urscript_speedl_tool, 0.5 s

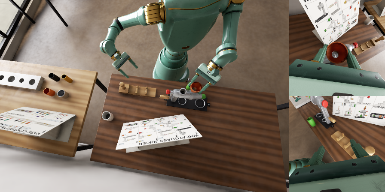R -127 800 413, 65 53 -54, -64 0 -77, 80. L 234 684 247, -49 71 -51, -72 0 70, 56. Base. Camera 949, -5 96 29, 100 5 0

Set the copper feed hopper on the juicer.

speedl(in_tool([0.000, 0.000, 0.000, 0.00, 0.00, 0.00]), a=5) # right
rq_move(69) # right
speedl(in_tool([0.039, 0.065, 0.054, -0.21, 0.00, 0.21]), a=5) # left
rq_move(149) # left
set_base([0.000, 0.000, 0.000])
